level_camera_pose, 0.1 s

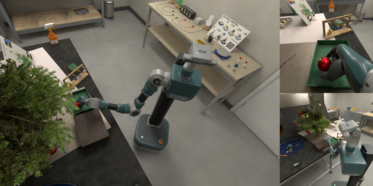R -333 1084 637, -58 79 -18, -29 0 96, 30, tips 15 15 124, 15 74 125, 6 45 63, -10 42 57, -22 42 51. Base. Camera 1137, 12 80 59, 99 -15 0
R417771409442579482471500596030t500500500i500500500m500500500r500500500l500500500 B500500500

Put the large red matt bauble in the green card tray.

R416775408441579482471500596014t500513498i501488498
